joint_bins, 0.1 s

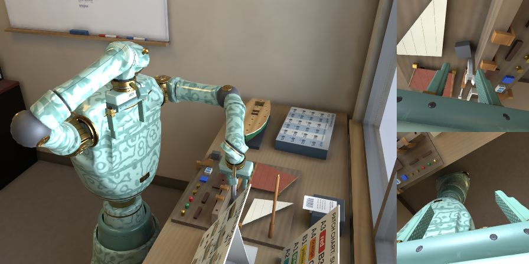R joints 149 47 -87 112 -97 144 -160, 303 -200 1278, 0 0 -100, 0 -100 0, 110. L joints 105 9 -104 74 -127 121 -59, 529 89 968, -6 31 -95, -99 -17 0, 46. Torso joints 304. Base. Camera 993 -873 1800, -48 72 -50, 84 55 -1

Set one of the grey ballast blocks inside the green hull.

128 128 128 128 128 128 128 255 124 123 126 115 129 131 132 106 128 128 128 128
